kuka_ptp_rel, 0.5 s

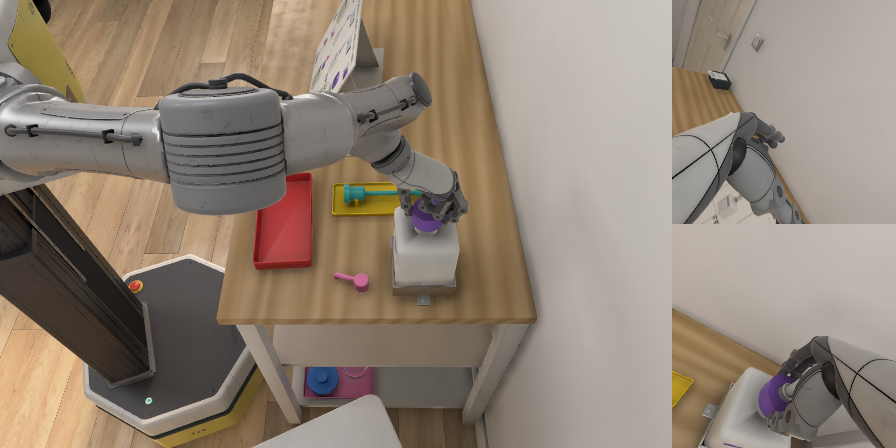R joints 97 67 -114 98 -118 55 -84, 653 -342 197, -1 -1 -100, 86 -51 0, 45, tips 14 20 134, 26 81 135, 6 81 135, -11 47 60. L joints 39 60 -10 128 -132 72 -56, 609 174 450, 51 -79 -34, -78 -59 19, 104, tips 9 10 133, 25 -112 135, 7 -113 135, -11 -113 131. Torso joints 762. Base. Camera 380 -828 927, 13 57 -81, 95 -32 -8

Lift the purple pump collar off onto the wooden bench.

R: PTP_REL {A1 -0.50, A2 6.15, A3 -7.82, A4 -5.83, A5 28.62, A6 -31.98, A7 -64.80}
R: GRIP(30.7)
R: SET_thumb({thumb_x -0.9, thumb_y -0.6, thumb_z 0.2})
L: PTP_REL {A1 -0.16, A2 0.01, A3 0.01, A4 0.09, A5 -0.09, A6 -0.08, A7 0.03}
SET_torso({t1 1.0})
